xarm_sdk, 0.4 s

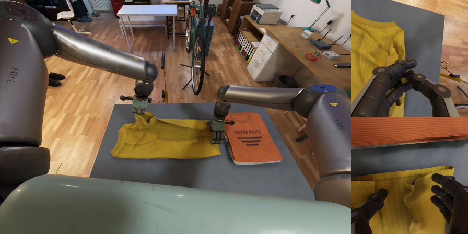R 484 -205 42, -24 -3 -97, -96 -14 24, 79, tips 0 -49 145, 23 48 146, 0 48 147, -23 47 147. L 547 263 185, 15 39 -91, 97 13 22, 0, tips 0 3 143, 23 3 144, 0 -12 148, -23 1 144. Base. Head 5 55. Camera 128 6 736, 57 5 -82, 9 -100 0
right.set_servo_cartesian([484.5, -204.8, 41.8, 165.9, 0.1, -82.0])
right.set_gripper_position(534)
right.move_thumb(0.0, -49.3, 144.9)
right.move_index(23.0, 47.5, 146.4)
right.move_middle(0.0, 47.6, 146.6)
right.move_ring(-23.0, 47.4, 146.9)
left.set_servo_cartesian([547.0, 263.2, 185.2, 166.6, -21.0, 102.7])
left.set_gripper_position(0)
left.move_thumb(0.0, 2.7, 142.5)
left.move_index(23.0, 2.8, 143.8)
left.move_middle(0.0, -12.0, 148.3)
left.move_ring(-23.0, 1.2, 143.8)
base.move(0.0, 0.0, 0.0)
head.move(5.0, 54.9)

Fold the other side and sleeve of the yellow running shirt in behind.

right.set_servo_cartesian([484.4, -204.6, 41.7, 165.9, 0.0, -82.0])
right.set_gripper_position(538)
right.move_thumb(0.0, -49.7, 144.9)
right.move_index(23.0, 47.9, 146.4)
right.move_middle(0.0, 47.9, 146.6)
right.move_ring(-23.0, 47.8, 146.9)
left.set_servo_cartesian([553.1, 263.2, 189.0, 167.7, -21.7, 101.3])
left.set_gripper_position(3)
left.move_thumb(0.0, -5.5, 138.2)
left.move_index(23.0, 3.6, 142.8)
left.move_middle(0.0, 2.2, 143.2)
left.move_ring(-23.0, 2.2, 142.8)
base.move(0.0, 0.1, 0.0)
